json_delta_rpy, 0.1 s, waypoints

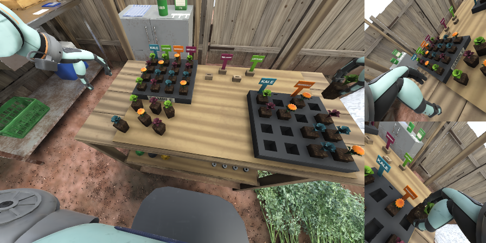R 539 -394 147, -1 0 -100, 100 0 -1, 29, tips 13 16 105, 18 57 105, 3 57 105. L 454 346 165, 0 0 -100, -97 26 0, 63, tips 12 -2 104, 18 -78 106, 3 -77 105. Base. Head 10 46. Camera 180 14 417, 52 12 -85, 17 -98 -4

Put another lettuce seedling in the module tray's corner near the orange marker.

{"right": {"position": {"x": 6.2, "y": -15.2, "z": -46.5}, "rotation": {"roll": 0.1, "pitch": -0.4, "yaw": -0.5}, "grip": 0.17, "thumb": {"thumb_x": 0.1, "thumb_y": 9.8, "thumb_z": -2.2}, "index": {"index_x": -0.2, "index_y": -5.9, "index_z": -1.3}, "middle": {"middle_x": 0.2, "middle_y": -3.8, "middle_z": -0.4}}, "left": {"position": {"x": 0.0, "y": 0.1, "z": -0.1}, "rotation": {"roll": -0.3, "pitch": -0.1, "yaw": -0.5}, "grip": 0.78, "thumb": {"thumb_x": 0.0, "thumb_y": 0.2, "thumb_z": 0.0}, "index": {"index_x": 0.0, "index_y": -0.2, "index_z": 0.0}}, "base": {"forward": 0.0, "left": -0.1, "turn_left": 0.0}, "head": {"pan": -0.1, "tilt": -0.1}}
